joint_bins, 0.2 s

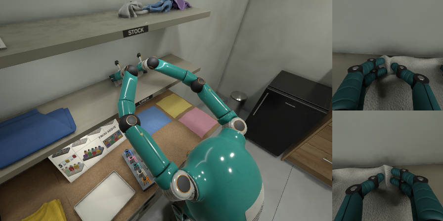R joints 136 36 -78 44 -112 63 -48, 806 -66 413, 85 3 -53, 4 -100 1, 13, tips 0 -16 145, 12 15 146, -12 12 145. L joints 138 38 -82 49 -112 65 -41, 798 85 413, 85 3 -53, 4 -100 1, 11, tips 0 16 145, 12 -14 147, -12 -9 144. Torso joints 394. Base. Camera -28 435 949, 50 -51 -70, -68 -73 5

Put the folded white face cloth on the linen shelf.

128 129 128 128 128 128 127 50 128 127 128 128 129 128 128 132 128 128 129 128 129 128 128 128 48 128 129 128 128 126 128 128 123 128 128 128 128 128
